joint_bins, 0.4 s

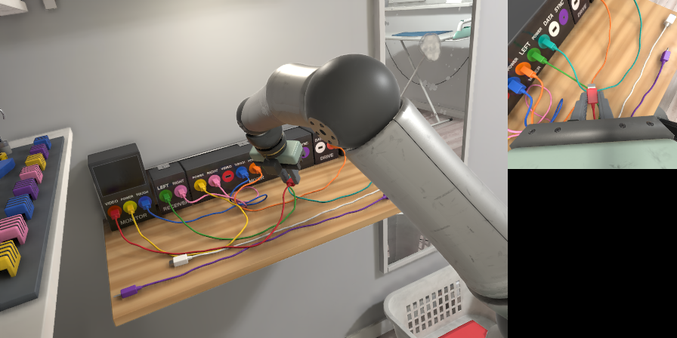R joints -44 34 -62 96 4 52 60, 582 -108 79, 15 -48 -87, -95 -30 0, 19. Torso joints 459. Base. Camera -17 473 482, 72 -57 -40, -66 -73 -15

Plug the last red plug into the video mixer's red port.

143 123 155 116 130 111 84 0 128 128 128 128
